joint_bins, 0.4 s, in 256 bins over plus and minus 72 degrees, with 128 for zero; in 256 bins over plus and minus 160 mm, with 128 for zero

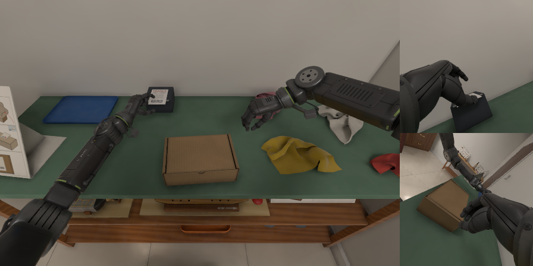R joints 91 47 -100 76 144 -64 -80, 552 -163 144, -1 24 -97, -4 97 25, 8, tips 13 29 105, 20 49 105, 5 49 105, -8 33 56, -17 33 50. L joints 37 29 -30 67 -32 18 91, 714 186 116, 67 -58 -47, -56 3 -83, 26, tips 13 -13 105, 13 -66 105, 5 -37 62, -9 -34 55, -18 -32 50. Torso joints 656. Base. Head 0 46. Camera 135 0 548, 70 0 -72, 0 -100 0

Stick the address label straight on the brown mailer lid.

128 128 128 128 128 128 128 26 128 128 128 128 128 128 128 128 128 128 128 128 128 128 128 131 122 131 117 128 134 122 81 128 128 128 128 128 128 128 128 128 128 128 128 128 128 128 128 128 128 128 128 128
